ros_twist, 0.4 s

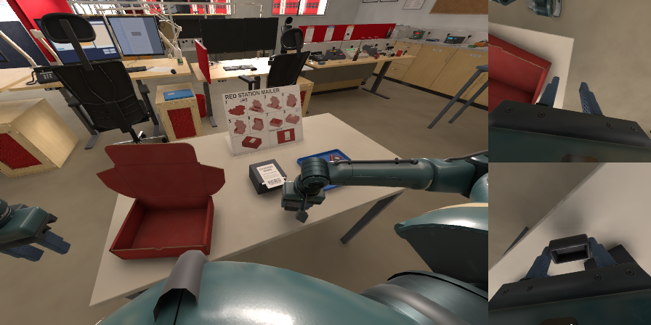R 360 -277 60, 19 -8 -98, 38 92 -1, 70. L 345 346 171, 0 -1 -100, 0 100 -1, 40. Base. Head -16 43. Camera 109 -23 549, 70 -20 -68, -27 -96 0

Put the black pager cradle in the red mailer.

right_twist: {linear: {x: -0.008, y: 0.110, z: 0.115}, angular: {x: 0.00, y: 0.00, z: 0.05}}
right_gripper: {position: 0.066}
left_twist: {linear: {x: 0.000, y: 0.000, z: 0.000}, angular: {x: 0.00, y: 0.00, z: 0.00}}
left_gripper: {position: 0.040}
cmd_vel: {linear: {x: 0.000, y: 0.000}, angular: {z: 0.000}}
head: {pan: 0.00, tilt: 0.00}
